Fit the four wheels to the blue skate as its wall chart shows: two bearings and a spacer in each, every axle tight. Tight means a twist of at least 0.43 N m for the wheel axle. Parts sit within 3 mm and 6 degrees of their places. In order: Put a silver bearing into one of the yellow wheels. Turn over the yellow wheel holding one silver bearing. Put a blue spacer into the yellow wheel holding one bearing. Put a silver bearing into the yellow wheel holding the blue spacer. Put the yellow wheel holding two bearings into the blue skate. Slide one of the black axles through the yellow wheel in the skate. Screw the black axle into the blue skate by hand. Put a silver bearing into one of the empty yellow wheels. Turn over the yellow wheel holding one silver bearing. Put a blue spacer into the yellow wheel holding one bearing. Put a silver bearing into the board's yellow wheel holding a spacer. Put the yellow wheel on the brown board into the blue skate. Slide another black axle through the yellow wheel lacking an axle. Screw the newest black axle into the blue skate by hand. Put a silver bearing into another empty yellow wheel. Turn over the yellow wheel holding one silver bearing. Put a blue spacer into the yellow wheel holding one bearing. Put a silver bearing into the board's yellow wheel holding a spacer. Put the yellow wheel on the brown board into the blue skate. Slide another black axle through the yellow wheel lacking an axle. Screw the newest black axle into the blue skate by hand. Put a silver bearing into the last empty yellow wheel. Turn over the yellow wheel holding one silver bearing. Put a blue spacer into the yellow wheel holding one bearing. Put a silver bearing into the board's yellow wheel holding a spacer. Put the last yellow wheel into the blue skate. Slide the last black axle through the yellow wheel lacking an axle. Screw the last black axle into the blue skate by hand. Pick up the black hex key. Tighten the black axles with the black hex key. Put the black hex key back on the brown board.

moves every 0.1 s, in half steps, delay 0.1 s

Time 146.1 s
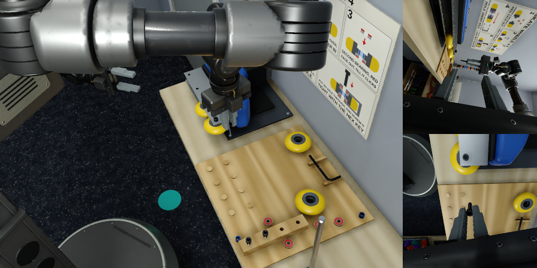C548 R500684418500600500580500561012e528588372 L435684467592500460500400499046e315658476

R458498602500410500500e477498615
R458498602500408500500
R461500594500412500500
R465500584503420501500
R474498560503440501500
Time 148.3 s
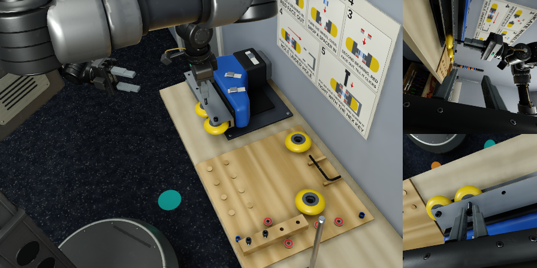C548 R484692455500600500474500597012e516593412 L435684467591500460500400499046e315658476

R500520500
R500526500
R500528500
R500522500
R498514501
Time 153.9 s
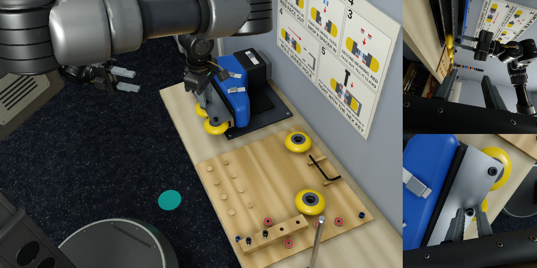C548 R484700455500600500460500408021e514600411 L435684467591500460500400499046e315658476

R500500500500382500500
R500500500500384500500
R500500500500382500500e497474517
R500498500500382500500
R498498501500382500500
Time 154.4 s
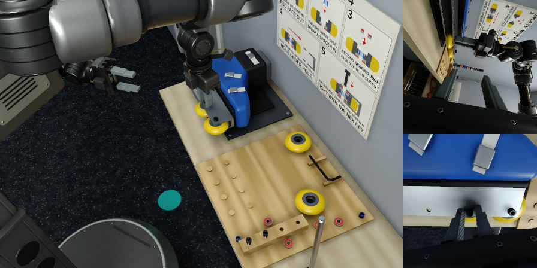C548 R484700454500600500566500425021e513593416 L435684467591500460500400499046e315658476

R500500500500380500500e496488511
R500500500500380500500
R499500498500384500500e501502497
R500500500500382500500
R502500499500380500500e501504497
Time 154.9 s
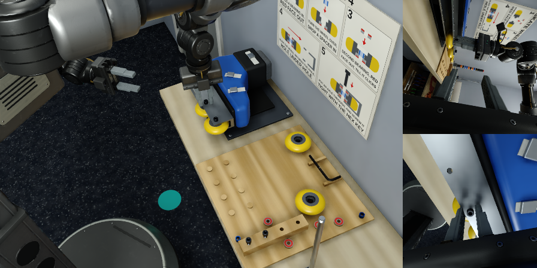C548 R484700455500600500596500526021e513590418 L435684467591500460500400499046e315658476

R500498500500390500487
R499500498500432500500
hold
hold
R500500500501508502500
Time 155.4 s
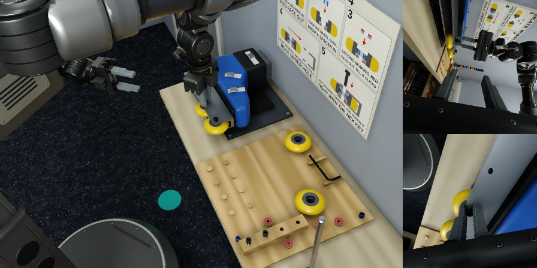C548 R484700455501600500552500586013e512589419 L435684467591500460500400499046e315658476

R498500501501550502500
R498500501500596500500
R498500501500614500500
R498500501500618500500
R497500499500618500500
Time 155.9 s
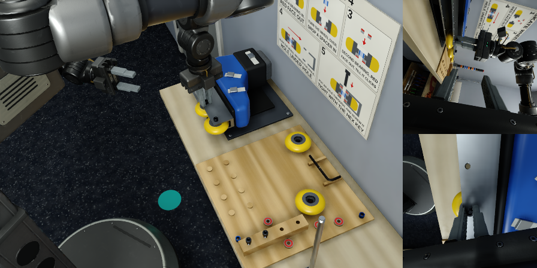C548 R484700455500600500591500542012e513593416 L435684467591500460500400499046e315658476

R497500499500618500500
R497500499500618500500e501518488
R497500499501618502500
R497500499500618500500
R497500499500618500500
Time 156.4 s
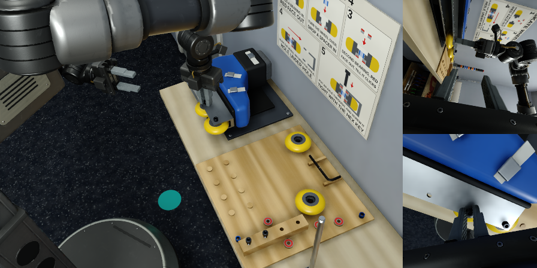C548 R484700455500600500577500436012e514599412 L435684467591500460500400499046e315658476

R498500501500620500500
R498500501500618500500e498518490
R498500501501618502500
R498500501501618502500
R498500501500618500500
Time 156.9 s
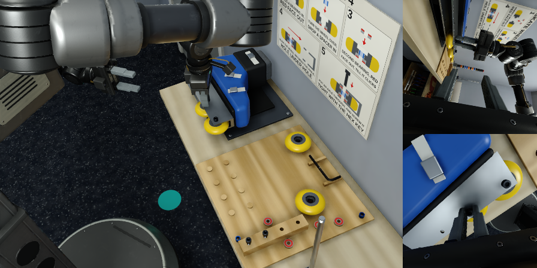C548 R484700455500600500476500403012e514605409 L435684467591500460500400499046e315658476

R498500501500618500500e500502500
R498500501500618500500
R498500501500620500500e501498502
R498500501500620500500e501496502
R498500501500618500500
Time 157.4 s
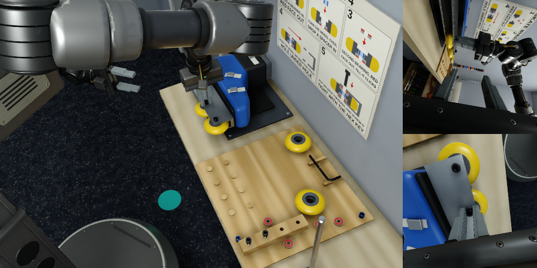C548 R484700455500600500402500479012e513607408 L435684467591500460500400499046e315658476

R498500501500618500500
R498500501500608500500e498516490
R498500501500568500500
R498500501500524500500
hold
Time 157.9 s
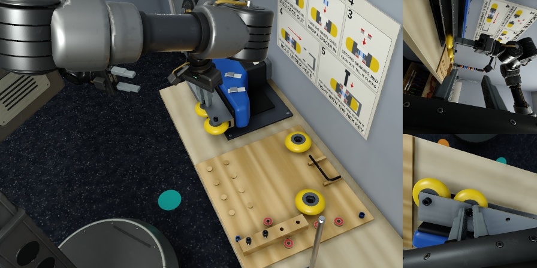C548 R484700455500600499427501568012e513610406 L435684467591500460500400499046e315658476

hold
R498500501500500500514
R498500501501500502509
hold
hold
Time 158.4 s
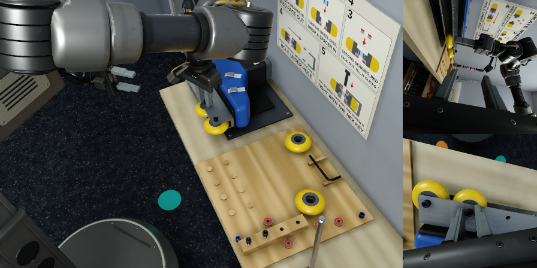C548 R484700455500600500428500570025e513610406 L435684467591500460500400499046e315658476

R501500497500490500500
R501500497502450499500
R500500500502406499500
R500500500500386500500e504476514
R500500500500382500500
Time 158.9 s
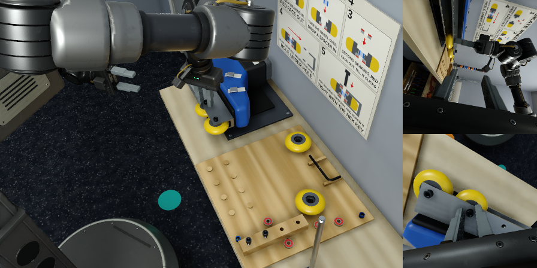C548 R484700454500600500408500538021e513609406 L435684467591500460500400499046e315658476

R501498502500382500500
R500498500500382500500
R500498500502380499500
R499500498500380500500e501478513
R500500500500382500500
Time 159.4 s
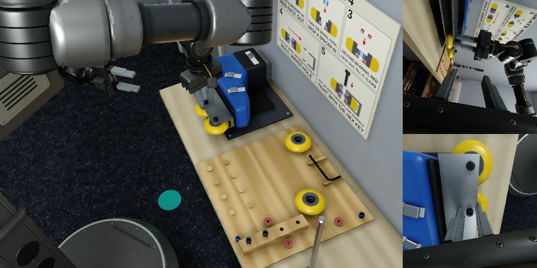C548 R484700455500600500425500434021e514604409 L435684467591500460500400499046e315658476

R501500502500382500500
R498498501500382500500e499474518
R499498498500380500500
R500498500502382499500
R500500500500384500500
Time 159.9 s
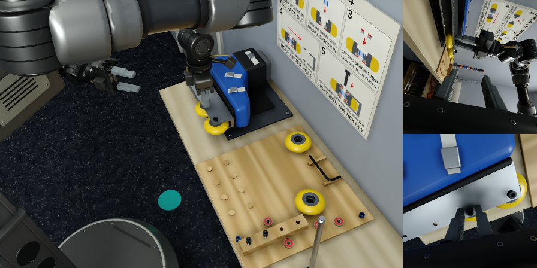C548 R484700454500600499528500404021e514597414 L435684467591500460500400499046e315659476

R500500500500380500500e497472517
R500500500500380500500
R500498500500382500500
R500500500500382500500e500490504
R500498500501382502500
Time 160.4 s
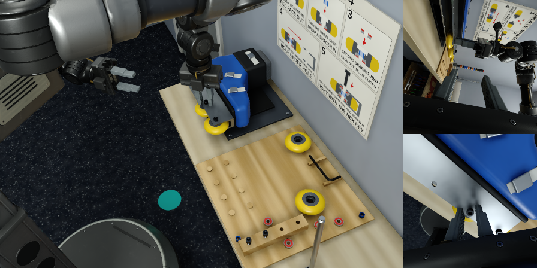C548 R484700454500600500598500483021e513591418 L435684467591500460500400499046e315658476

R499500498500382500500e500500500
R500500500500382500500
R500500500500390500487e501504497
R501498502500432500500
R499500498500478500500
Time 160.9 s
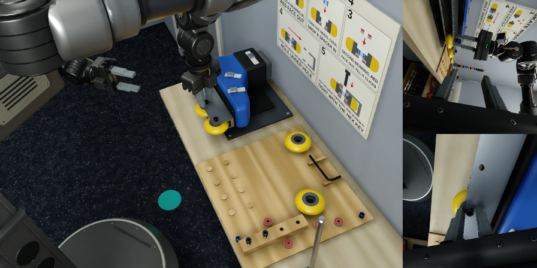C548 R484700455500600500560500580016e513590418 L435684467591500460500400499046e315658476

R499500498500496500500
R500500500500508500500
R500500500500550500500
R500500500500594500490
R499500498500614500500
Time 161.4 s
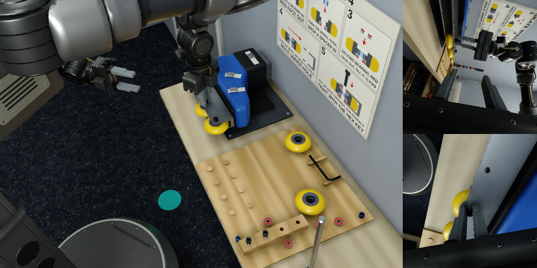C548 R484700455500600500565500576012e513591417 L435684467591500460500400499046e315658476

R499500498500618500500
R499500498500620500500
R499500498500618500500
R499500498500616500500
R497500499500618500500e501518487
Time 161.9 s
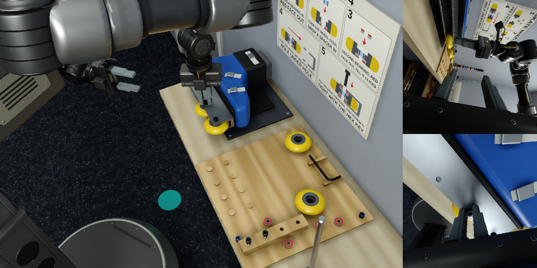C548 R484700455500600500597500477012e514598413 L435684467591500460500400499046e315658476

R497500499500618500500
R497500499500618500500
R497500499501618502500
R497500499501618502500e500518489
R497500499500618500500
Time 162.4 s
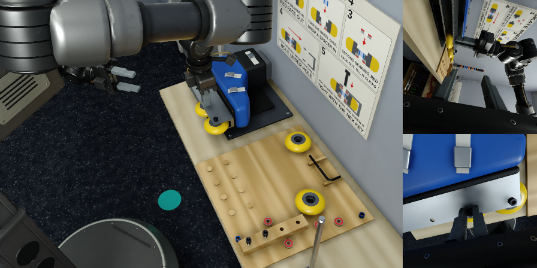C548 R485700455500600500521500402012e514604409 L435684467591500460500400499046e315658476

R497500499500618500500
R496500500500618500500e498506496
R496500502500618500500e500500500
R496500502501618502500e500500500
R498500501501620502500e500500500
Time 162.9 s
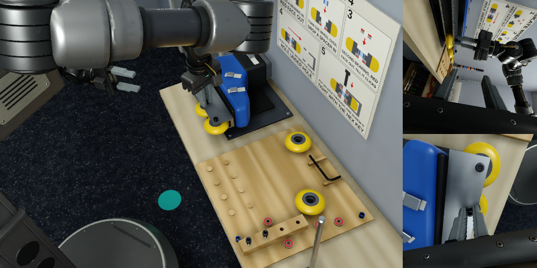C548 R485700454501600500422500438012e513607408 L435684467591500460500400499046e315658476

R498500501500618500500e499504498
R498500501500618500500e501498502
R498500501501618502500
R498500501500610500500
R498500501500568500500
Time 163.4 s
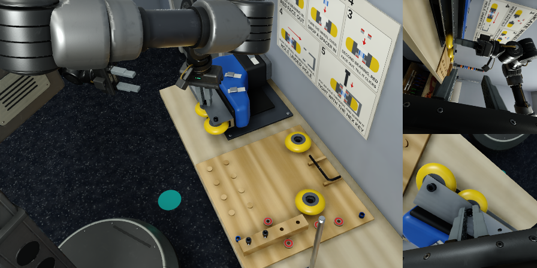C548 R484700454500600500410500544012e513608407 L435684467591500460500400499046e315659476

R500500500500524500500
hold
hold
R500500500500500500515
R500500500500500500509e503494501
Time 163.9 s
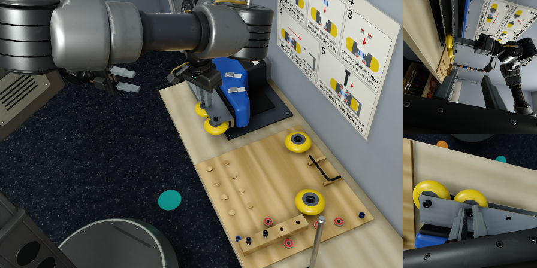C548 R484700454500600500428500569012e513610407 L435684467591500460500400499046e315658476

Re503494501
hold
R498500501500492500500
R500500500500450500500
R500500500501406502500
